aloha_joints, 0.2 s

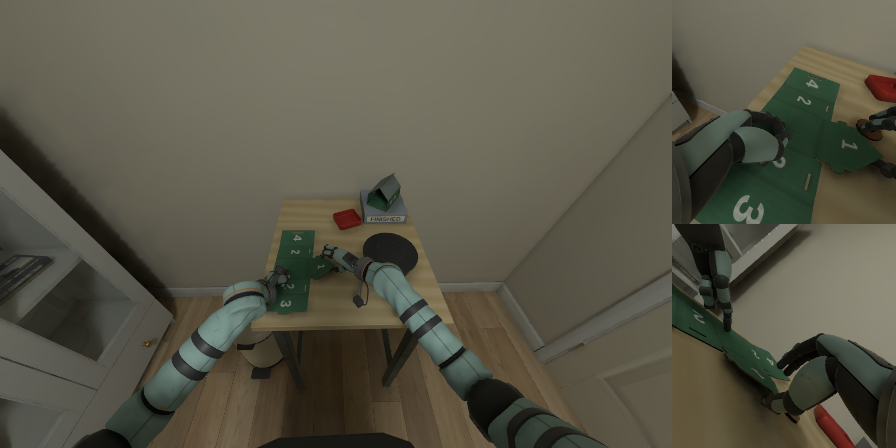R joints 31 13 -23 81 71 -31 -36, 575 -1 26, 44 47 -76, 52 56 65, 35, tips 13 16 104, 18 64 105, 4 64 105. L joints 22 25 -28 109 32 -78 128, 514 101 18, 32 -70 -64, -73 -61 31, 0, tips 28 -65 79, 24 -93 102, 4 -33 54. Torso joints 241. Base. Camera 147 -4 573, 74 -3 -67, -4 -100 0
[0.384, 0.429, -0.494, 1.905, 0.554, -1.365, 2.238, 0.00, 0.028, -0.065, 0.079, 0.024, -0.093, 0.102, 0.004, -0.033, 0.054, 0.534, 0.226, -0.405, 1.422, 1.245, -0.534, -0.627, 0.44, 0.013, 0.016, 0.104, 0.018, 0.064, 0.105, 0.004, 0.064, 0.105, 0.241, 0.000, 0.000, 0.000]

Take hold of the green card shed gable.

[0.384, 0.428, -0.491, 1.901, 0.570, -1.377, 2.242, 0.00, 0.028, -0.065, 0.079, 0.017, -0.091, 0.102, 0.004, -0.033, 0.054, 0.556, 0.228, -0.423, 1.401, 1.240, -0.513, -0.619, 0.45, 0.013, 0.015, 0.104, 0.018, 0.064, 0.105, 0.003, 0.064, 0.105, 0.240, 0.000, 0.000, 0.000]
